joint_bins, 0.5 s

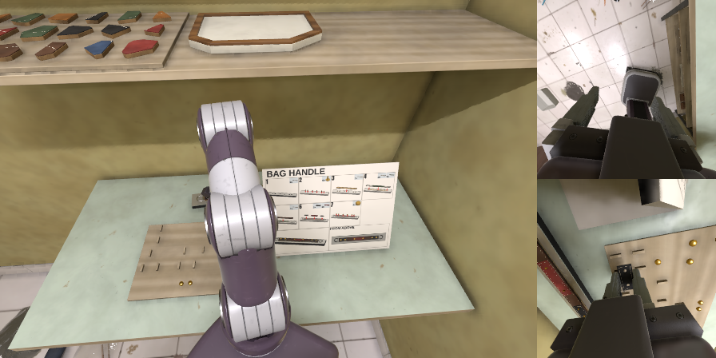R joints 51 26 32 100 0 22 98, 285 -466 69, 0 0 -100, -52 86 0, 23. L joints 5 3 34 106 0 37 -5, 380 219 182, 0 0 -100, 0 -100 0, 94. Torso joints 732. Base. Head -64 47. Camera -24 -72 788, 30 -62 -73, -90 -44 0

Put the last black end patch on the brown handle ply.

130 197 85 35 130 194 117 55 128 128 128 128 128 128 128 255 128 128 128 128 128 128
